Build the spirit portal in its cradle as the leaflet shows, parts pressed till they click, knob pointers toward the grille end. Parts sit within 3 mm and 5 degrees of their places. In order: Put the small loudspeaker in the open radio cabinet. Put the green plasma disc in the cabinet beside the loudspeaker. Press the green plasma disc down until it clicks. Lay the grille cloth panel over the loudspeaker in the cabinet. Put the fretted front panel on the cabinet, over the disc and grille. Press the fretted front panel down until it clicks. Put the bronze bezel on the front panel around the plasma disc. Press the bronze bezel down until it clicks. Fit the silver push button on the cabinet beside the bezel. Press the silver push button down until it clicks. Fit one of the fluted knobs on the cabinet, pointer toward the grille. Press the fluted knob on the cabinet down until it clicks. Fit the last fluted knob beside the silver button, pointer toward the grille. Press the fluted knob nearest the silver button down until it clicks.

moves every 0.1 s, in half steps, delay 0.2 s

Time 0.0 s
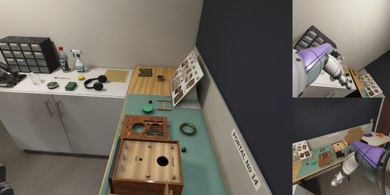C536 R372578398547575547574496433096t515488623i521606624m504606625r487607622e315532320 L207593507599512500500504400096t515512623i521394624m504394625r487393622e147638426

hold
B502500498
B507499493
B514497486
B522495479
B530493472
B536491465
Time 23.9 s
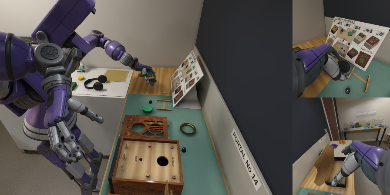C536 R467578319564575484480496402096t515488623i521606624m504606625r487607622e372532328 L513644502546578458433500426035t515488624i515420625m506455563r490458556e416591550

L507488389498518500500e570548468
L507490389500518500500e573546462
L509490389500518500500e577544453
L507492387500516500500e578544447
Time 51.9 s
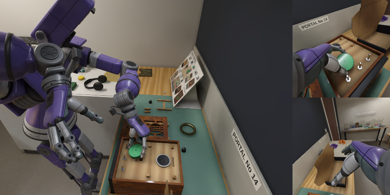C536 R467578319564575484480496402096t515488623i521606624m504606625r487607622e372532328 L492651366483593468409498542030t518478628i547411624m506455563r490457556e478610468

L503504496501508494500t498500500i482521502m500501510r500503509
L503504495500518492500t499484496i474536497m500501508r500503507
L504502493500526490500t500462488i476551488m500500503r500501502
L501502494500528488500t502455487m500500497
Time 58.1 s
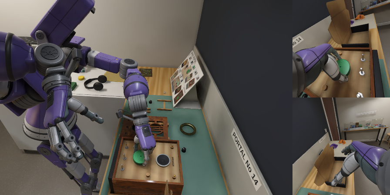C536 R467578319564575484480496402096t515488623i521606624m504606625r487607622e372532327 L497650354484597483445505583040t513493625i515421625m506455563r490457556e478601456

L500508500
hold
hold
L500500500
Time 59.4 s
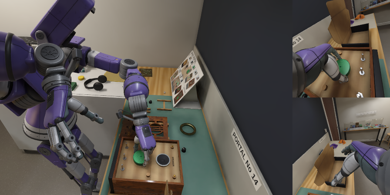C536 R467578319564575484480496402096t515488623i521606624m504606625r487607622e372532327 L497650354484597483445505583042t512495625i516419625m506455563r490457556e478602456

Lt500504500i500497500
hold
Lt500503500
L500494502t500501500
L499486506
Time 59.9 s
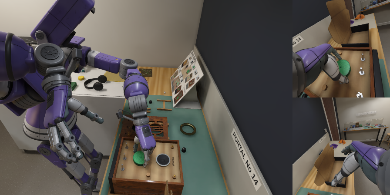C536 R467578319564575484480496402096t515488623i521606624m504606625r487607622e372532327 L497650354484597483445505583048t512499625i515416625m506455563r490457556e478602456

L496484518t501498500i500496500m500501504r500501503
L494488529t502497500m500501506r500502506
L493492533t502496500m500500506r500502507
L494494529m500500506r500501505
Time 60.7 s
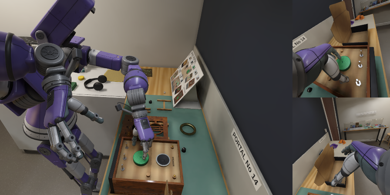C536 R467578319564575484480496402096t515488623i521606624m504606625r487607622e372532327 L496647361484597483445506583046t514496625i515412625m506456572r490460564e480600464

Lt501496500i505505500
Lt503481500i505512500
Lt502481501i505512500
Lt503475498i502510500
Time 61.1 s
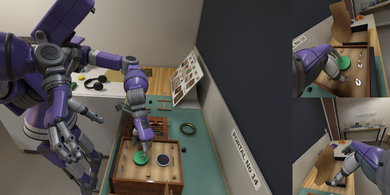C536 R467578319564575484480496402096t515488623i521606624m504606625r487607622e372532327 L496647361484597483445505583043t515493625i518415626m506456574r490460566e480600464

Lt503473493
Lt504473492i500503500
Lt504475489
Lt504478487
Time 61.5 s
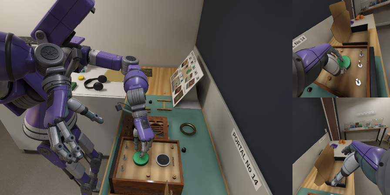C536 R467578319564575484480496402096t515488623i521606624m504606625r487607622e372532327 L496647361484597483445505583001t519457620i521427626m506456574r490460566e480600464

Lt504480487
Lt503484489
Lt502488492
hold
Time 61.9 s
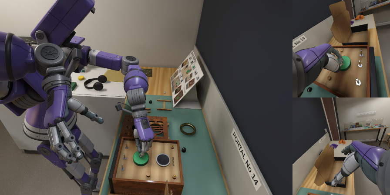C536 R467578319564575484480496402096t515488623i521606624m504606625r487607622e372532327 L496647361484597483445505583000t524434607i521427626m506456574r490460566e480600464

hold
L499506504
L499510506
L499514504
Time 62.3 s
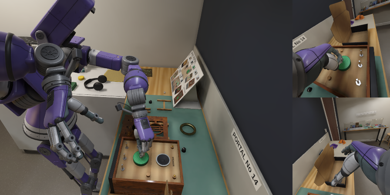C536 R467578319564575484480496402096t515488623i521606624m504606625r487607622e372532327 L496647361484597483445505583000t525429605i522425626m506456574r490460566e480600464

L500516502i499505500
L500520502i499508499
L500526502i498511499
L500532502i498514498
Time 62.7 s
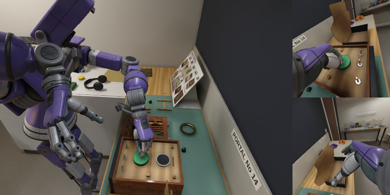C536 R467578319564575484480496402096t515488623i521606624m504606625r487607622e372532327 L496648362484597481445507583000t525429604i521424626m506456574r490460566e480601465

L499536504i498516498
L499538504i499516498
L499540506i499515499
L499542506
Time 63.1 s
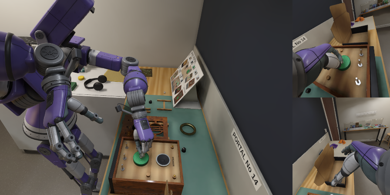C536 R467578319564575484480496402096t515488623i521606624m504606625r487607622e372531327 L496648361485597479445510583000t525429604i521426625m506456574r490460566e479603466

L497544505i500514500
hold
L497546505
Li498514498
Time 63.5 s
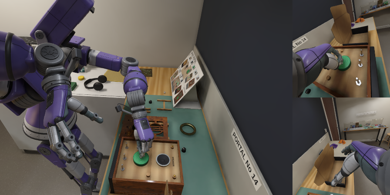C536 R467578319564575484480496402096t515488623i521606624m504606625r487607622e372531327 L496648361486596478445511583000t524430605i522427626m506456574r490460566e479603466

Li497513497
Li497513496
Li497513496
L496536507t497513509i494499501
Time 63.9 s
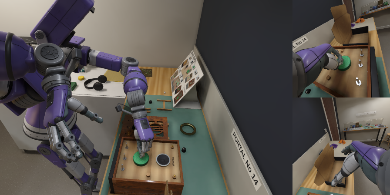C536 R467578319564575484480496402096t515488623i521606624m504606625r487607622e372532327 L496649361486596477445512583000t524430605i521427625m506456574r490460566e479604466

L496496507t491546520
L498452508
L504424503i498504500
L500420500t498511502i500502500
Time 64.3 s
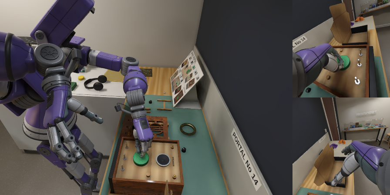C536 R467578319564575484480496402096t515488623i521606624m504606625r487607622e372532327 L495647362485597481445508583000t519455620i516425626m506456574r490460566e480603466

L498438500t500490497i501514497m500500499r500499499e503458495
L498452500t500502500i500503500m500500501r500500501e503464496
L500474500t500504500m500500501r500500501
Li499496501m500500501r500500501
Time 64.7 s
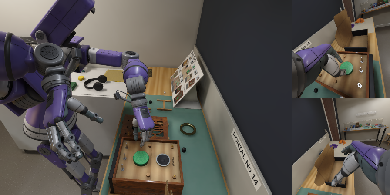C536 R467578319565575484480496402096t515488623i521606624m504606625r487607622e372532328 L495632362484597483445506583009t515469623i516434624m506456573r490460565e481594465

hold
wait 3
L500504500
hold
hold
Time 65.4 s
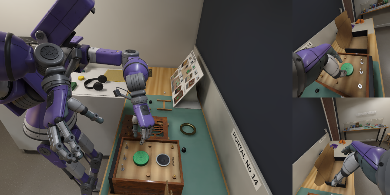C536 R467578319564575484480496402096t515488623i521606624m504606625r487607622e372532327 L495630362484597483445506583017t515476624i515431625m506456574r490460566e481591465

hold
Rm500499500
Ri498500500m500485500r500492501 L502502500
Ri496500500m500453485r500462496
Ri495500500m501445465r502437471
Rm502458453r502447450
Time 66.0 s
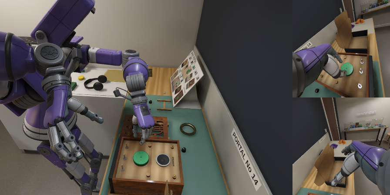C536 R467578319564575484480496402096t515488623i521606624m504602625r487605622e372532327 L495630362484597483445506583017t515476624i515431625m506456574r490460566e481592465

Ri498500500m502483464r503473454
Rm501495483r501495473
Rm501499495r500500491
Rr500501495
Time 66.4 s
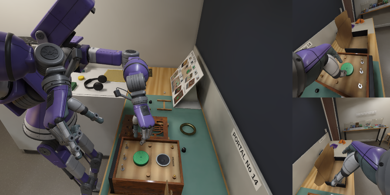C536 R467578319564575484480496402072t515488623i516604624m506545580r490540577e372532327 L496630362484597483445505583017t515476624i515431625m506456574r490460566e481592465

Rm500500499
R502506502507502497500
R503512507518502492500e496510491
R506520511533504487500e491518484
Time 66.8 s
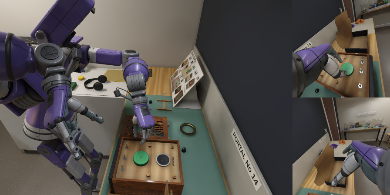C536 R467578319565575485479498402072t515488623i515606624m506544574r490540566e372532327 L496630362484597483445506583017t515476624i515431625m506456574r490460566e481592465

R508526518547508481500e488526479
R515532528560512478500e490534471
R519530537575514473500e488544467
R525524548589518467500e487552463
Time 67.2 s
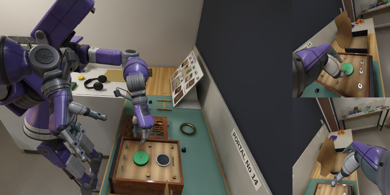C536 R469582322572569500477524406072t515488623i515606624m506544574r490540566e370535324 L496630362484597483445505583017t515476624i515431625m506456574r490460566e481592465

R531514558601522466500e490560459
R537498567615524467500e497568454
R543478568625526471500e504572454
R547456567636528475500
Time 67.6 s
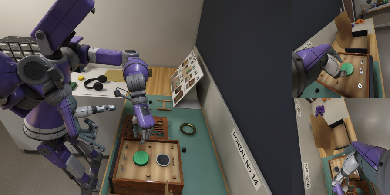C536 R475585334587541526478581446072t515488623i515606624m506544574r490540566e368545317 L496630362484597483445505583017t515476624i515431625m506456574r490460566e481592465

R549440559643530483500
R549422547653528489500
R553414531659524500500e543584460
R556410516665520510500e557584463
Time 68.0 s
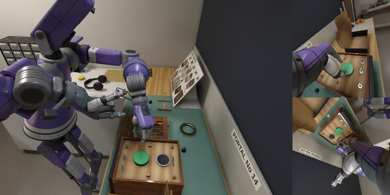C536 R485574347597497524492590543072t515488623i515606624m506544574r490540566e370561308 L496630362484597483445505583017t515476624i515431625m506456574r490460566e481592465

R559418500663512522500e565572471
R565428491663506532500e574562477
R572446486657502541500e583552483
R580464490651498548500
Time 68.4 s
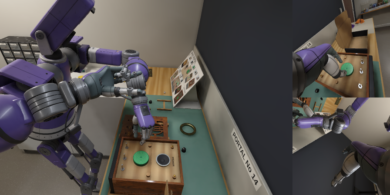C536 R497556349600494501499493600072t515488623i515606624m506544574r490540566e381576301 L496630362484597483445506583017t515476624i515431625m506456574r490460566e481592465

R584486501642494554500
R585502514634492561500e594516501
R582518527623490565500e590504509
R575528540611494566500e585490514
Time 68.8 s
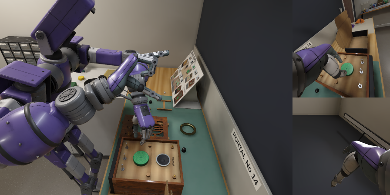C536 R513552348595526514518411543072t515488623i515606624m506544574r490540566e399585298 L496630362484597483445505583017t515476624i515431625m506456574r490460566e481592465

R567544551596496569500e582484519
R554546556582500566500e571478521
R541550560570502564500e565474524
R529550559559504561500e556472524
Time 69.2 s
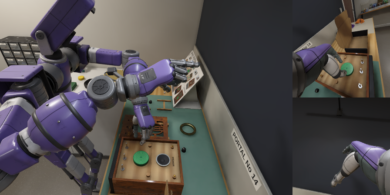C536 R529561360573547550565430471072t515488623i515606624m506544574r490540566e420583302 L496630362484597483445505583017t515476624i515431625m506456574r490460566e481591465

R519548555547506557500e547470522
R509538547535508550500e540470523
R502536541526508542500e534474521
R499528533519508535500e527478518
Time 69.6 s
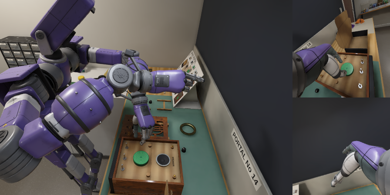C536 R533570371556551565582471451072t515488623i515606624m506544574r490540566e429578306 L496630362484597483445505583017t515476624i515431625m506456574r490460566e481592465

R499522522513508525500e516482512
R497514514509504516500
R498506508504502509500
hold
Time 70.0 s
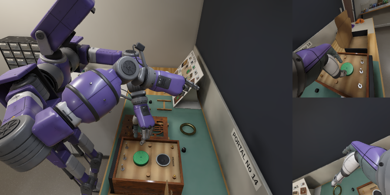C536 R532575377548554569583497445072t515488623i515606624m506544574r490540566e434574309 L496630362484597483445505583017t515476624i515431625m506456574r490460566e481592465

R500498500
hold
hold
R500500500 B500502500
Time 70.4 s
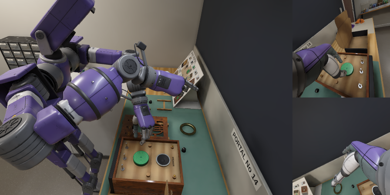C536 R532576378547555570583500444072t515488623i515606624m506544574r490540566e435573310 L496630362484597483445505583017t515476624i515431625m506456574r490460566e481592465

B500507500
B500514500
B500522499
B500528499
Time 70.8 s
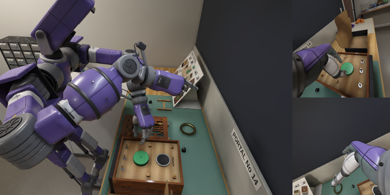C536 R532576379547554570583500444072t515488623i515606624m506544574r490540566e435573311 L496630363484597483445505583017t515476624i515431625m506456574r490460566e481592466

B500532499
B500533500
B500532500
B500528499
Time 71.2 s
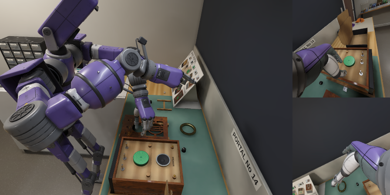C536 R533576391547555570583500444072t515488623i515606624m506544574r490540566e436573322 L496630375484597483445505584017t515476624i515431625m506456574r490460566e482592477

B500522499
L499500496 B500514500
hold
hold
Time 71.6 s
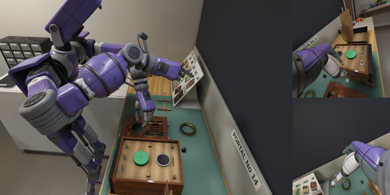C536 R533576402547555569583500444072t515488623i515606624m506544574r490540566e436573333 L497630386484597483445506584017t515476624i515431625m506456574r490460566e482592488

hold
hold
hold
hold
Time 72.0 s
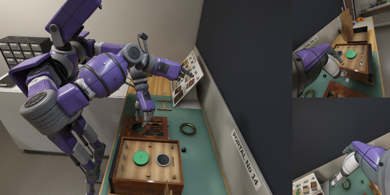C536 R533576401547554570583500444072t515488623i515606624m506544574r490540566e436573335 L497630386484597483445505584017t515476624i515431625m506456574r490460566e482592490

hold
hold
hold
hold
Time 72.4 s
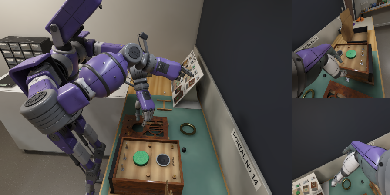C536 R533576402547555569583500444072t515488623i515606624m506544574r490540566e436573335 L497630386484597483445505584017t515476624i515431625m506456574r490460566e482592490

L501496537507492497500t500503500i500497500
L501492576514486493500t500509500i500491500
L502492600516484491500t500514500i500486500
L502498611518484493500t500517500i500483500e498472581
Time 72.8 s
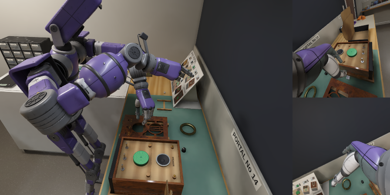C536 R533576402547554570583500444072t515488623i515606624m506544574r490540566e436573335 L497630391486598485442504582019t515477624i515429625m506456574r490460566e483591492

L501504613516484493500t500517500i500483500e493476584
L503506615516486493500e486482587
L503508617515488495500e480488588
L503506615513488495500e474488587
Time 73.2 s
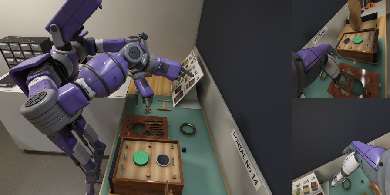C536 R533576402547555570583500444072t515488623i515606624m506544574r490540566e436573335 L498630414493600495433499575049t515497624i515408626m506456574r490460566e482586508

L501508613513488495500
L503506613513488495500
L501508613513490497500
L503508615513490497500
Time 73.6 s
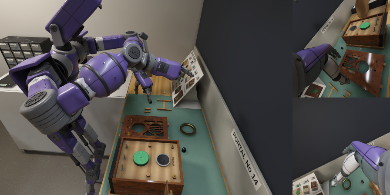C536 R533576402547555570583500444072t515488623i515606624m506544574r490540566e436573335 L498631438498600504427496568054t515501624i515406625m506456574r490460566e477584527

L501510613513490497500e447494579
L503510613513488495500
L503508615511488494500
L504508611511490496500
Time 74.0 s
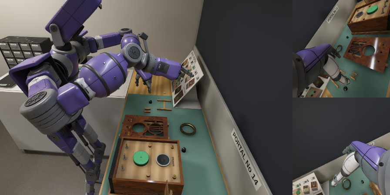C536 R533576402547554570583500444072t515488623i515606624m506544574r490540566e436573335 L499633463500599512422493562054t515501624i515406625m506456574r490460566e467584544

L503510613511490496500
L503510613513490497500
L502510611513490495500
L501510613511490494500
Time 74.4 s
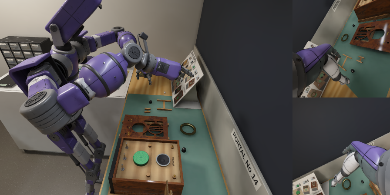C536 R533576402547554570583500444072t515488623i515606624m506544574r490540566e436573335 L500635487503598520417491555054t515501624i515406625m506456574r490460566e452585559

L503510613511488494500
L503512615511488494500
L503512613511490496500
L503512615511490496500
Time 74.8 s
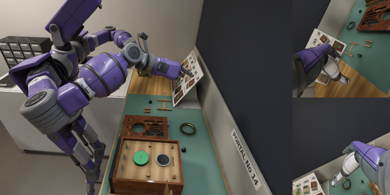C536 R533576402547554570583500444072t515488623i515606624m506544574r490540566e436573335 L500637511505596528412491547054t515501624i515406625m506456574r490460566e436587569

L503512613511490494500
L504514611511488494500
L503514613513488495500
L504514611511490494500
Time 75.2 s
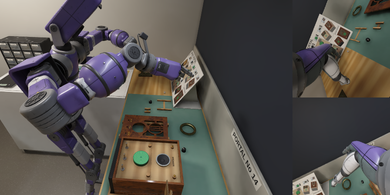C536 R533576402547554570583500444072t515488623i515606624m506544574r490540566e436573335 L501639535506593536409490540054t515501624i515406625m506456574r490460566e420588574

Re500502500 L504516611511490494500e456506503
L503518613511488494500e465508503
L503516613511488494500e471506500
L502518611513488495500
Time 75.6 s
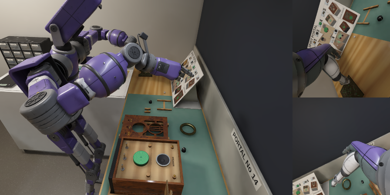C536 R533576402547555570583500444072t515488623i515606624m506544574r490540566e436573335 L502643562506589544405491531054t515501624i515406625m506456574r490460566e408588576

L502520609513490495500
L503520613511490494500
L504522611511488494500
L504526609513486495500
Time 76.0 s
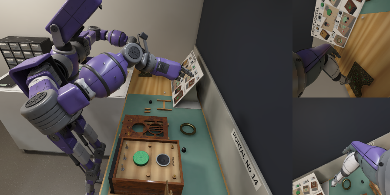C536 R533576402547554570583500444072t515488623i515606624m506544574r490540566e437573335 L502646582506585552403492524054t515501624i515406625m506456574r490460566e405588576

L505528607514488493500
L505532607516488493500
L503540605516486491500
L504548599516484491500
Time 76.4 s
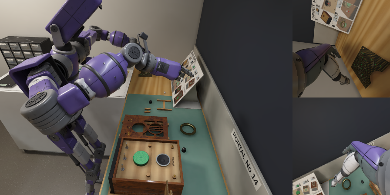C536 R533576402547555569583500444072t515488623i515606624m506544574r490540566e437573335 L503651606504580559401495514054t515501624i515406625m506456574r490460566e406588576

L502550578514486493500
L503542554511490494500
L503524527507494495500
L502508509
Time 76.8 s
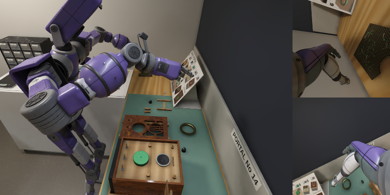C536 R533576402547555569583500444072t515488623i515606624m506544574r490540566e437573335 L503662626501573568400499503054t515501624i515406625m506456574r490460566e415591575

hold
hold
hold
hold
hold
